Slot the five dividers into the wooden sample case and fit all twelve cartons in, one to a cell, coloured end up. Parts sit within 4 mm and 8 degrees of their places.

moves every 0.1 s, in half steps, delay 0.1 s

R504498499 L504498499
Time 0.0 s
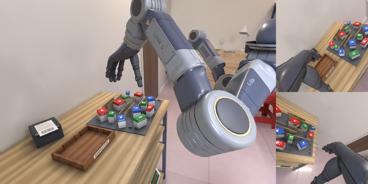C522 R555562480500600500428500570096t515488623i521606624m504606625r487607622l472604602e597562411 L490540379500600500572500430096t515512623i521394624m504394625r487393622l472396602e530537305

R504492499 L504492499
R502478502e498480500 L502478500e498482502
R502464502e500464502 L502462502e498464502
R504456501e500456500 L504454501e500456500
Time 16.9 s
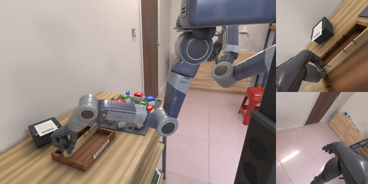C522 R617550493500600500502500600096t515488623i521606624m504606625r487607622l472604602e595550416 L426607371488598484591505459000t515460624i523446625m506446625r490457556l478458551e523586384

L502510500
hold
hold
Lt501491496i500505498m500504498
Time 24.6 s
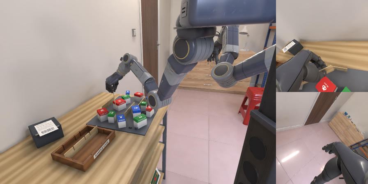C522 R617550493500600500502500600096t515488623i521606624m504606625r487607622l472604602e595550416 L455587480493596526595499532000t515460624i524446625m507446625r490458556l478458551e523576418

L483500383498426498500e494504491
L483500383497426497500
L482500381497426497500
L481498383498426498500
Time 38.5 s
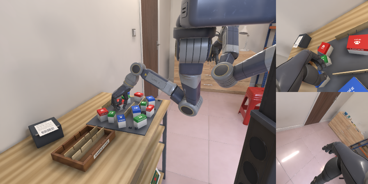C522 R617550493500600500502500600096t515488623i521606624m504606625r487607622l472604602e595550416 L473597442507600498600493494012t515467624i524440625m506440625r490460566l479460559e558582412

L522510542498544480500
L516512527499526488500
L509508512501512494500
hold
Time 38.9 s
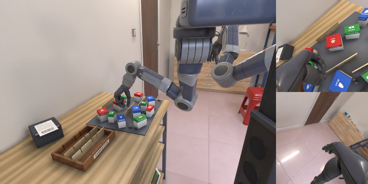C522 R616550493500600500502500600096t515488623i521606624m504606625r487607622l472604602e595550416 L478599451519598493592479466012t515467624i524440625m506440625r490460566l479460559e555579419

hold
L503510497500500500500
L503522497500502500500
L503532497
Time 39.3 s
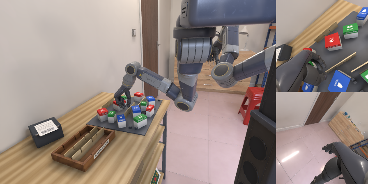C522 R617550493500600500502500600096t515488623i521606624m504606625r487607622l472604602e595550416 L478601451520598492591479465012t515467624i524440625m506440625r490460566l479460559e555579418

L503538497t500497500i500503500m500503500
L502532498i500504500m500504500
L502522500t500497500i500504500m500504500
Lt500497500i500504500m500504500
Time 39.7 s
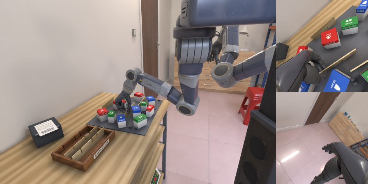C522 R617550493500600500502500600096t515488623i521606624m504606625r487607622l472604602e595550416 L478608451520598492591479465007t515465624i524443625m506443625r490460566l479460559e556582413

L502502498t500497500i500504500m500504500
Lt500497500i500505500m500504500
Lt499500500i500503500m500502500
Lt500496499i499501499m500501499
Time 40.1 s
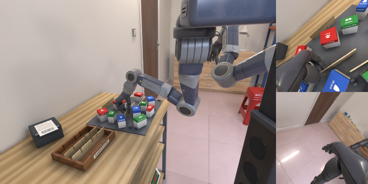C522 R617550493500600500502500600096t515488623i521606624m504606625r487607622l472604602e595550416 L478609451519598492591479465001t515463624i524447626m506447625r490460566l479460559e556582412

L502498498t501491497i499502498m500502498r500500497l500500498
Lt501488496i499503498m500503498
Lt501491497m499504498r500500497l501500497
Lt501491497i499505498m499505498r500500497
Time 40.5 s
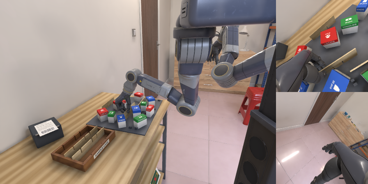C522 R617550493500600500502500600096t515488623i521606624m504606625r487607622l472604602e595550416 L478609451520598492591479465000t515460624i524446625m507446625r490460563l479460557e556582412

Ll501499498
Lr500500497l500500498
Ll500500498
L502494498r500499497l500500498
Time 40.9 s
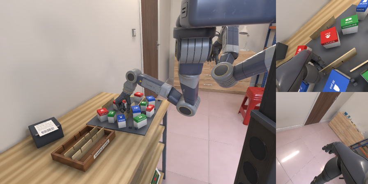C522 R617550493500600500502500600096t515488623i521606624m504606625r487607622l472604602e595550416 L478609451519598492591479465000t515461624i524447625m506447625r490460560l479460555e556582412

L502474498e502490518
L499450494500502500500r500499498l500499498e497482533
L487422480502516500500e477476552
L471406463505532497500r500499498e447468565
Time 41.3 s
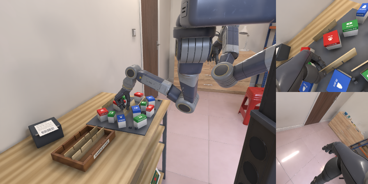C522 R617550493500600500502500600096t515488623i521606624m504606625r487607622l472604602e595550416 L478602450519598492590479462000t515461624i524447625m506447625r490459558l479459552e556580416

L448424440507552496500
L427454420509566496500l500499499
L418478407511572495500r499499499
L418492407514572497500
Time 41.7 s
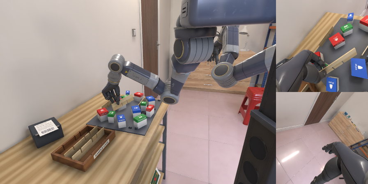C522 R617550493500600500502500600096t515488623i521606624m504606625r487607622l472604602e595550416 L465588436519598490567480428000t515461624i524447625m506447625r490458556l478458551e538574427

L433498420513560501500e387470480
L449498435511544502500e415442513
L457498446509538502500e423406539
L455500444509542502500e412390527
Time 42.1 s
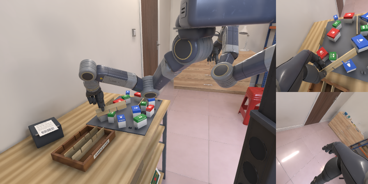C522 R616550493500600500502500600096t515488623i521606624m504606625r487607622l472604602e595550416 L450588420516598492532487406000t515461624i524447625m506447625r490458556l478458551e512564427

L439502427511556502500e388386484
L428506413515566503500e377398435
L431514417516562507500e399438405
L439522427514556507500e427476391
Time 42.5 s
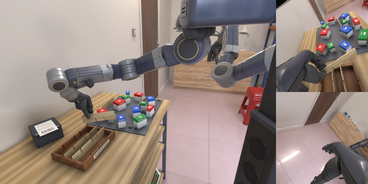C522 R616550493500600500502500600096t515488623i521606624m504606625r487607622l472604602e595550416 L436589405512599496490498401000t515461624i524447625m506447625r490458556l478458551e489541423

L460530449511544506500
L481536471509530504500
L494528489505516503500
hold
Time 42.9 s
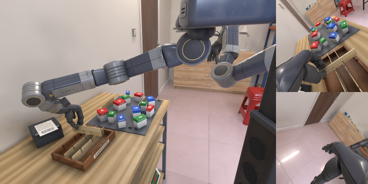C522 R617550493500600500502500600096t515488623i521606624m504606625r487607622l472604602e595550416 L428596396509600501461505408000t515461624i524447625m506447625r490458556l478458551e477538404

hold
hold
hold
hold
L504498499
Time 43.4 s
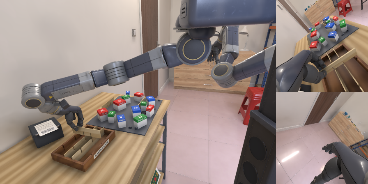C522 R617550493500600500502500600096t515488623i521606624m504606625r487607622l472604602e595550416 L428597396508600501461504408000t515461624i524447625m506447625r490458556l478458551e477539402

hold
hold
hold
L502502500
L502506500502502500500
